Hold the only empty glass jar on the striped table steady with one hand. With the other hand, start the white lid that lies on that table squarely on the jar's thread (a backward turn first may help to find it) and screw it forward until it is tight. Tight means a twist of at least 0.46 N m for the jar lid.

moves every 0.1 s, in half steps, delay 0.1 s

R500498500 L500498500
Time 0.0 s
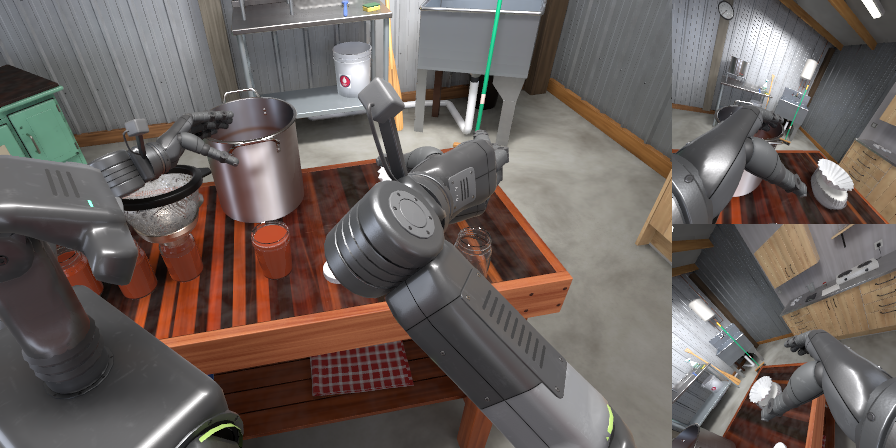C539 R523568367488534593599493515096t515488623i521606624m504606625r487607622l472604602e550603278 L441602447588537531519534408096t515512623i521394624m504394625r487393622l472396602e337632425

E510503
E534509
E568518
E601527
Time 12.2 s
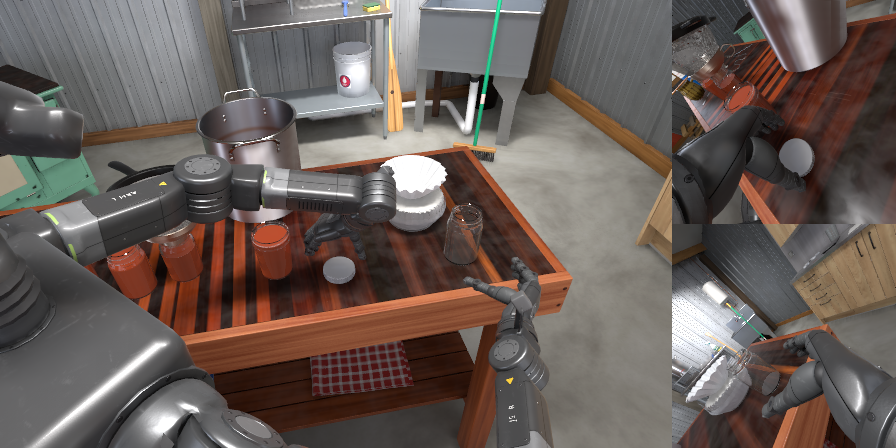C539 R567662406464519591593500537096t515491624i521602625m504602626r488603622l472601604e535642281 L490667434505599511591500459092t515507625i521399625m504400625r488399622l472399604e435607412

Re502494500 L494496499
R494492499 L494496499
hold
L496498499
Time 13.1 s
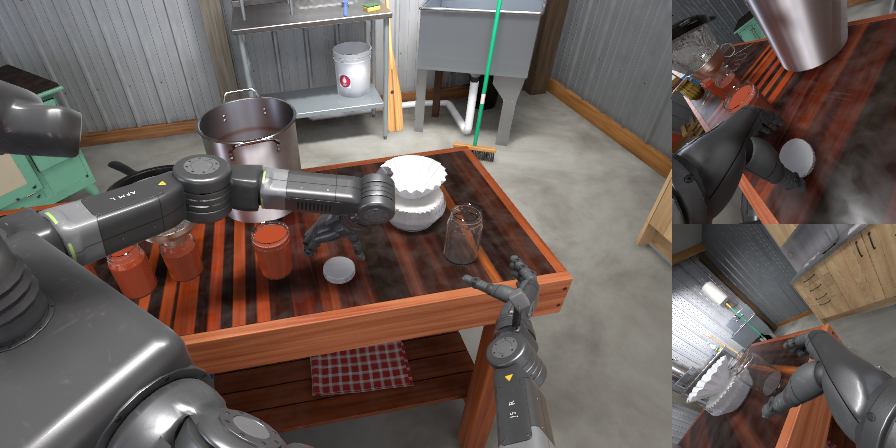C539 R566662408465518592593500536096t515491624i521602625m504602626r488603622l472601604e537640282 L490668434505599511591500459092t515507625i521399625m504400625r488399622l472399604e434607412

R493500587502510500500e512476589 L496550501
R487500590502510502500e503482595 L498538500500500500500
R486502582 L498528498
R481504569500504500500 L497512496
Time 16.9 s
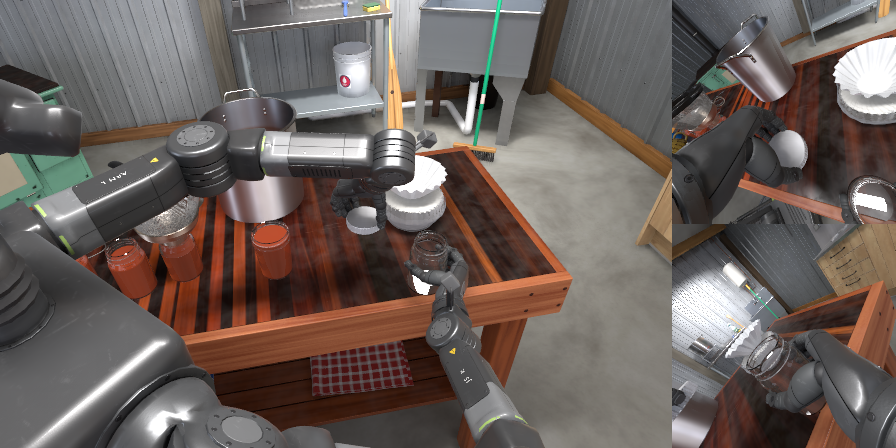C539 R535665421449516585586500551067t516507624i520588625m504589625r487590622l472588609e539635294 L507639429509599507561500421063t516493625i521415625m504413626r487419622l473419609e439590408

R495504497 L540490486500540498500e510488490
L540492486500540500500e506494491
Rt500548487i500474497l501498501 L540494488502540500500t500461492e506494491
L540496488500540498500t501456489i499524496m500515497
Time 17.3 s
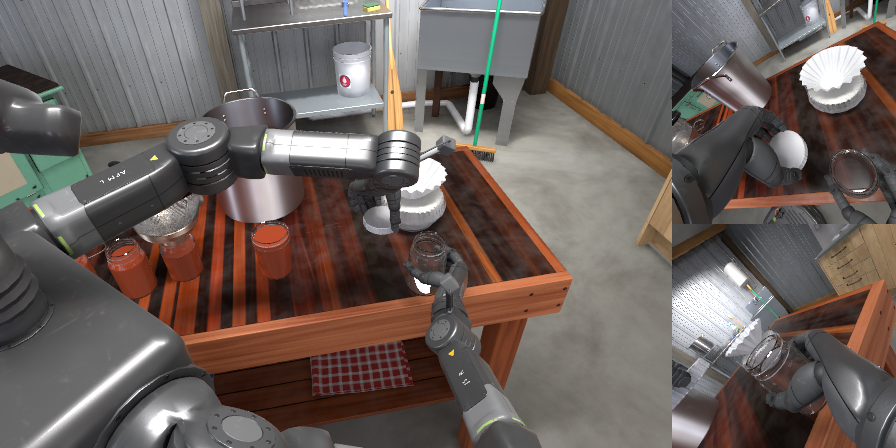C539 R535665421449517584586499552067t516507624i521588625m504590625r488590622l473589609e539636294 L515637426511599505540500409064t516493625i521416625m504413626r487419622l473419609e441587406

L536498489500540498500t501454488i499525496
L535498489500540498500m500516497r501507499
L533500489500540500500
L534502487500540500500t501455489e502516500
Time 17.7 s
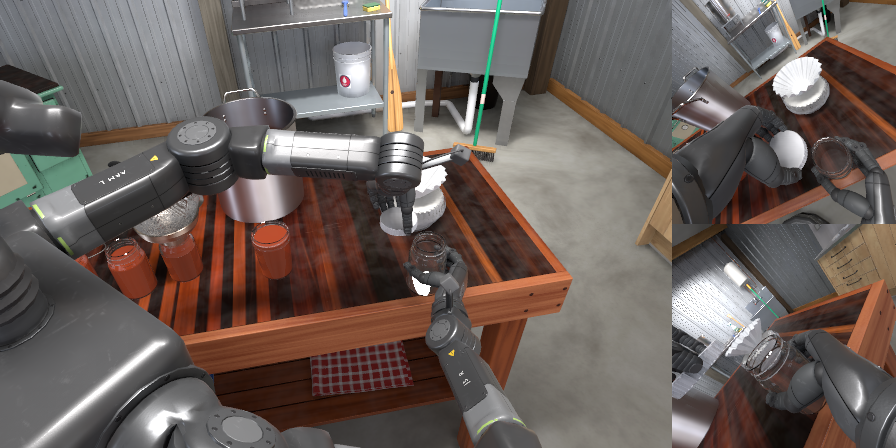C539 R535665421449517584585500552067t516507624i521588625m504589625r488590622l473589609e539636294 L524637423512599501510500401063t516493625i521416625m504413625r487419622l473419609e441587405

L532500487500538498500t501457490i499523497m501515498r501506499e502522502
L532500487500538498500t501459491i499522497m501514498e502516500
Rl499499500 L533506489500538498500t500461492i499521498e502510500
L531516490500536498500m501513498
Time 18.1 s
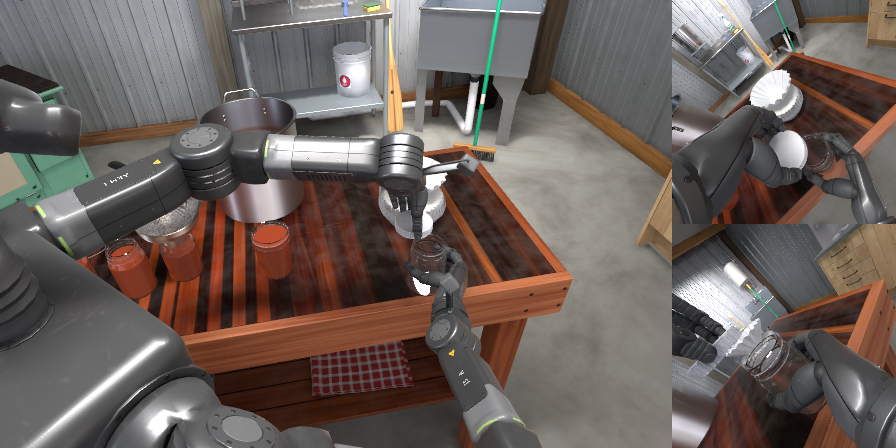C539 R535665421449517584585500552067t516506624i522588625m504589625r488590622l473589609e539636294 L531638421511599498483500401063t516493625i521416625m504413626r487419621l473419609e441590405

L525522493500530498500t500462493i499520498r501505500
L515522495500520500500
L505514497500512500500t500461492i499521497m501514498
L500508498
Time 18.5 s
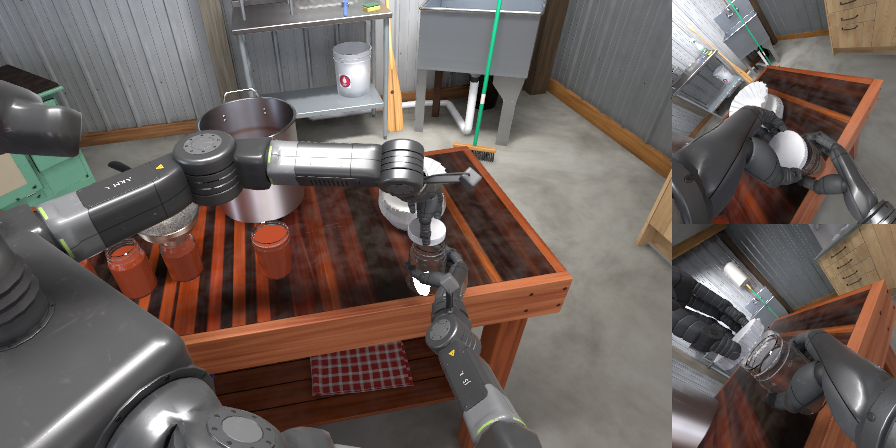C539 R535665421449517584585500552067t516506624i522588625m504589625r488590622l473589609e539636294 L537642419511599495463499407064t515493625i521415626m504413626r488418622l473419609e442593405

Lt501459491i499523497r501506499
Lt502454488i499525496m500516497r501507499
Lt502453488i499526496
hold
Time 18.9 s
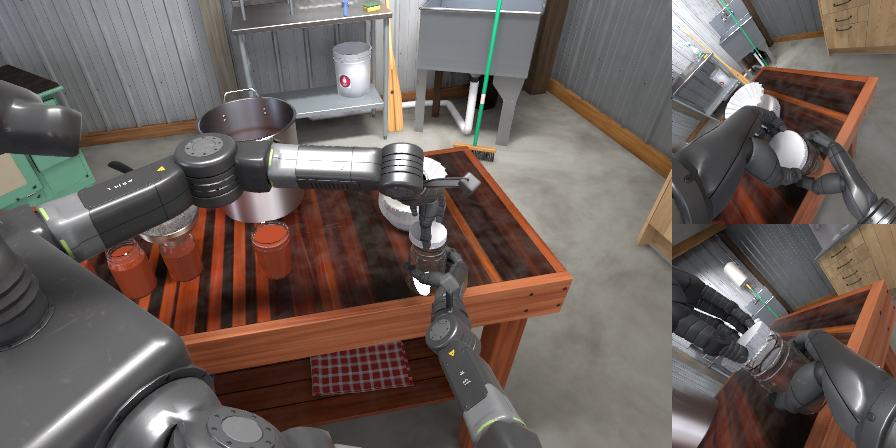C539 R535665421449517584585500552067t516506624i522588625m504589625r488590622l473589609e539636294 L537643419511599495461499408063t515493625i521416625m504413626r488418622l473419609e442593405

Lt501455488i499525496
Lt501456489i499524496m501515497
R496502499498500498500 L498502500500504498500t501458490i499523496
R496502499495500497500 L498508502500506498500
R496502499495500497500 L497514505500508498500t501459491i499522497m501514498r500506499
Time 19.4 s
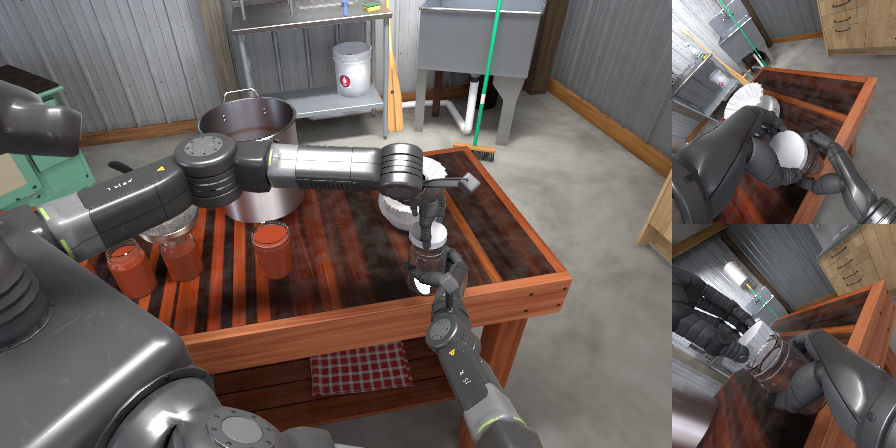C539 R535665421449518584585499552067t516506624i521588625m504589625r488590622l473589609e539635294 L537644419511599495460500409063t515493625i521416625m504413625r488419622l473419609e442594405

R496502499495500497500 L499514504499506496500t501460492i499521497m501513498
R496502499 L498512502t501461492i499520497
L498510498500498498500t501462493
L496508499500490500500i499520498
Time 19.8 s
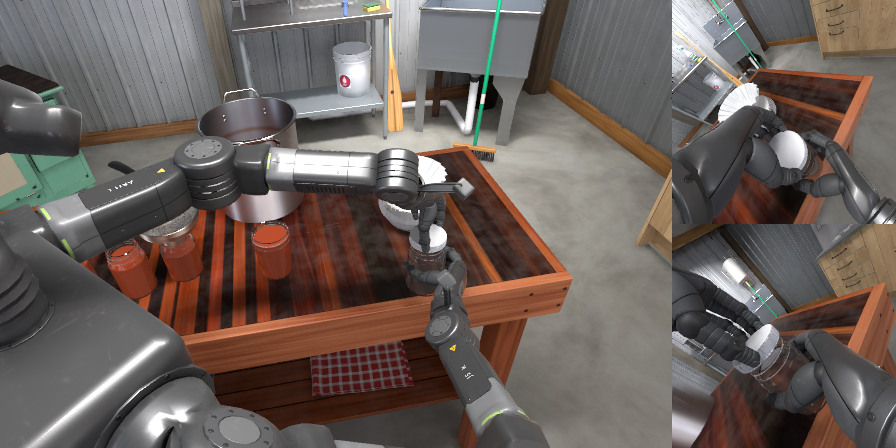C539 R535665422449521584585499552067t516506624i521588625m504589625r488590622l473589609e541633295 L537646420513599494457500410063t515493625i521416625m504413625r487419621l473419609e440596407

L496506499500482500500
L498504500500478500500
L498504498502476500500t501461492
L498504500502474500500t501457491i499523497m501514498
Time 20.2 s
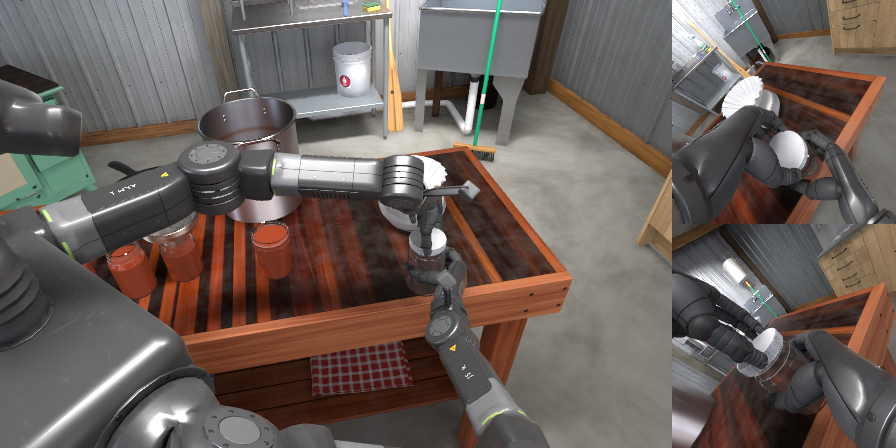C539 R535665422449521584585499552067t516506624i521588625m504589625r488590622l473589609e541633295 L537648420513599495468500405063t515493625i521416625m504414625r487419621l473419609e442597404

L496504499500474500500t502455489i499524496m501515497
Rt499549487r501493500l500499500 L496504501500474500500t502454488i499525496r501506499
L496502501500476500500
hold
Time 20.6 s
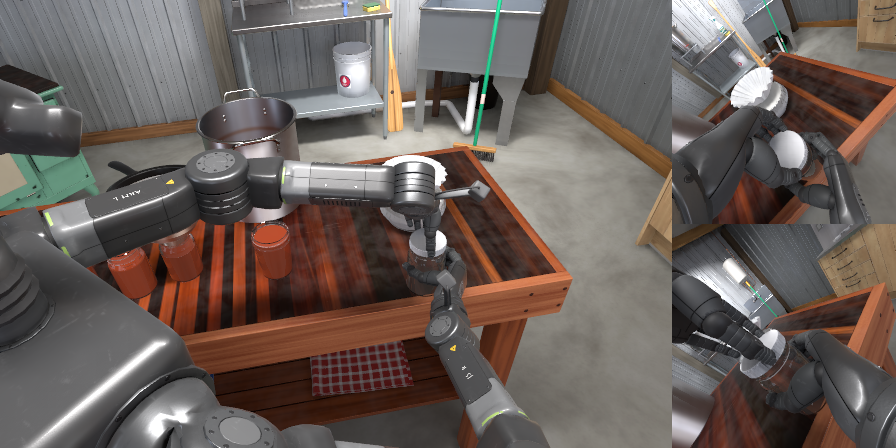C539 R535665421449521584585499552067t515506624i521588625m504589625r488590622l473589609e541633295 L538649420514599498485500401063t515493624i521416625m504413625r487419621l473419609e446597399

L496500501500494500500t502456489i499523496
Lt504457491m500515498r501506500
Lt504459491i498521497m500514498
Lt504460492i498520497
L496500499500508500500t504462493i498519498m500513498
L496500499500524500500t504463493i499518498
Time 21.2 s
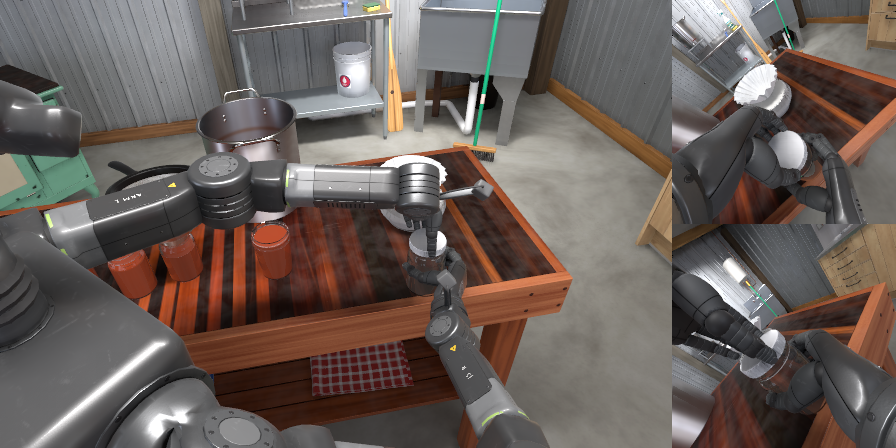C539 R535665421449521583585499552067t515506624i521588625m504589625r488590622l473589609e541633295 L538649420514599499489500401063t514493624i521416625m505413625r488418622l473419609e448598396

L496500499500544500500t504464494e465494548
L496500499500558500500t501463493i499520497
L495498497500564500500t500460492i499521497m500513498
L497498496498568500500t499457490i499523497m500514498r501506499
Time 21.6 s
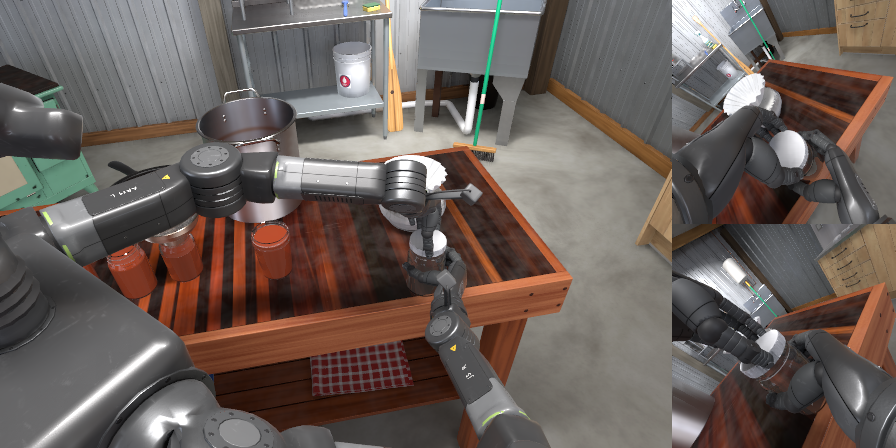C539 R535665421449521584585499552067t515506624i521588625m504589625r488590622l473589609e541633295 L537649420513599496465501406063t518493624i521416625m504414625r488420622l473419609e442597404

L495500497498568500500t499456490
L495498497500568500500
L495498497500566498500e476510523
L495498497500566498500t498458491
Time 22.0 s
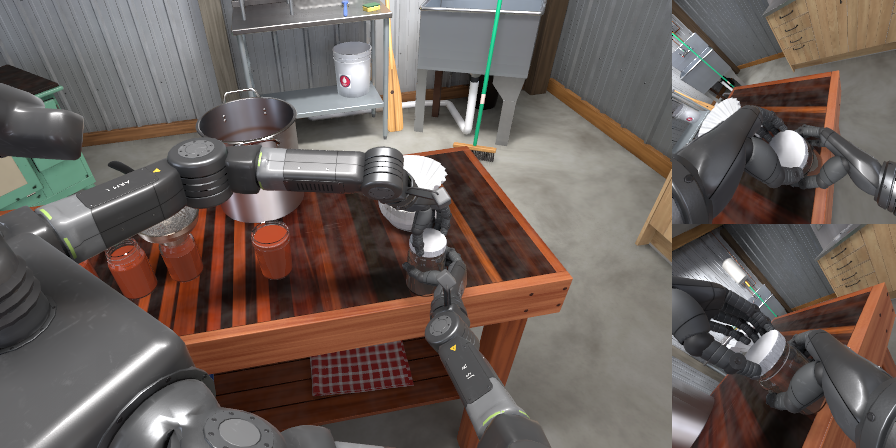C539 R535665421449521584585499552067t515506624i521587625m504589625r488590622l473589609e541633295 L537649419509599490427500432063t518493624i521416625m503414625r488420621l473419609e435599412

L493498497500568498500
L494500499500568500500
L494500499498566500500e513514485
L494498499498566500500t498459491i499522497m501514498r501505499
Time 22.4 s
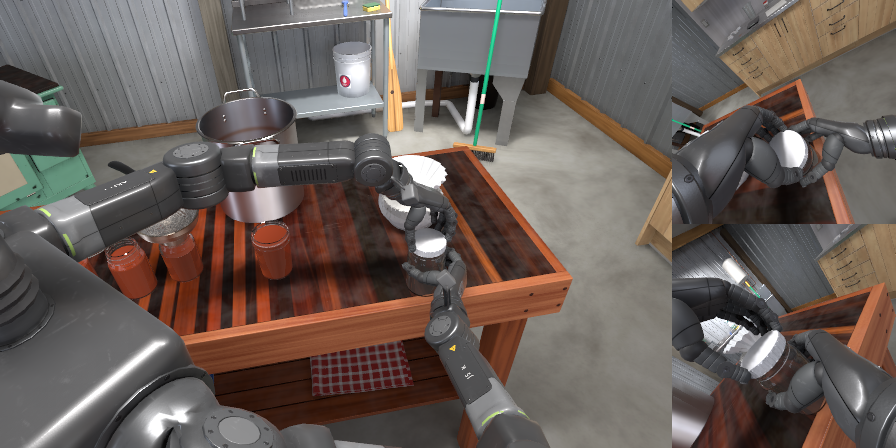C539 R535665421449521584585499552067t515506624i521587625m504589625r488590622l473589609e541633295 L536649419504599487404500470063t518493624i521416625m503414625r488419621l473419609e432602414

L494498501500562500500
L496498501500556500500
L496498499500540500500
L496498499500522500500t497459491
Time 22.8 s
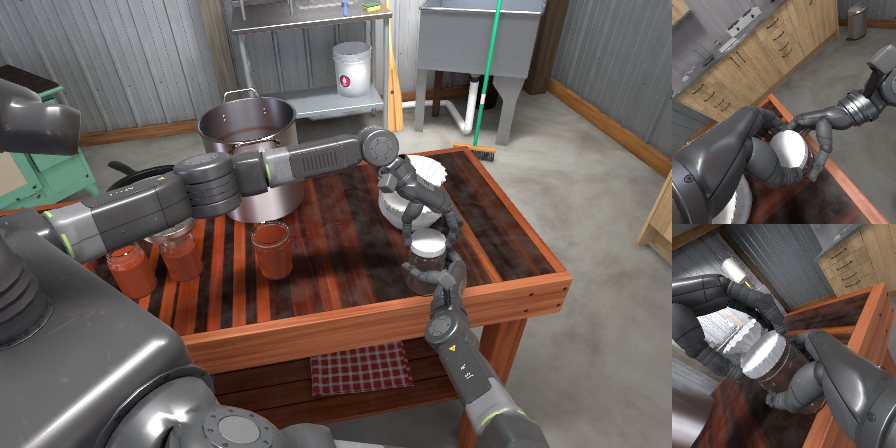C539 R535665422449521584585499552067t515506624i521588625m504589625r488590622l473589609e540633295 L536650419499599486400500507063t517493624i521415625m504414625r488419621l473419609e439603407

hold
hold
hold
Lt498479498i499511499m501507499r500503500
Lt501500500i500501500m500501500r500501500
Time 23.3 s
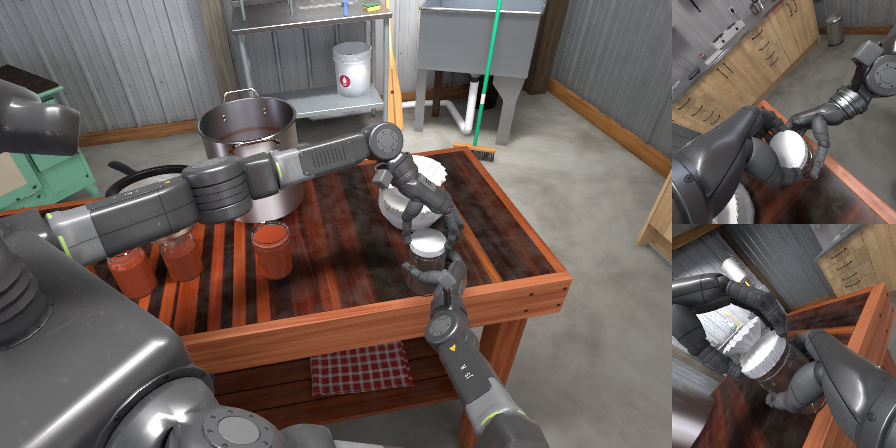C539 R535665422449521584585499552067t515506624i521588625m504589625r488590622l473589609e540633295 L536650419497599486402500521063t516493624i521416625m504413625r488419621l473419609e444601402

Lt500501500i500499500m500499500r500499500l500499500
L494498499t500501500i500498500m500498500r500498500l500498500
Lt499501500i500498500m500498500r500497500l500497500
Lt499502500i500497500m500497500r500497500l500496500
L496498499t499508499i500492500m500491500r500490500l500490499
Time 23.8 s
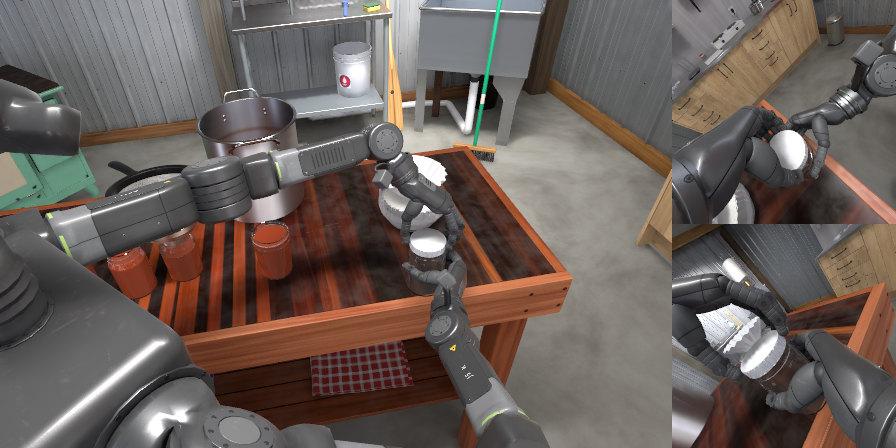C539 R535665422449521584585499552067t515506624i521588625m504589625r488590622l473589609e540633295 L536650419497599486402500521069t517496624i521413625m504411625r487417621l473417609e443601403

Lt499510500i500488500m500488500r500487500l500487497
Rr500493500l501500500 Lt499507500i500492500m500492500r500488500
Lt499502500i500498500m500499500r500494500l500495498
L496498499502490500500
